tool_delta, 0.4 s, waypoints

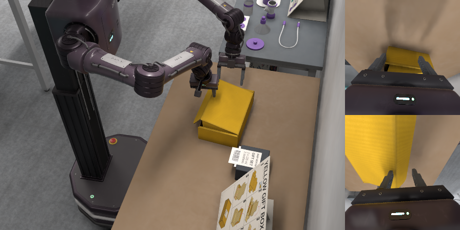R 67 1332 1308, 11 96 24, -98 5 21, 52. L 176 1380 1425, -8 93 -37, 98 0 -21, 90. Base. Camera 1456, -4 74 67, 100 6 0

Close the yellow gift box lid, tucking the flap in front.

R504507517494500502499 L500499500500500500500 B500500500
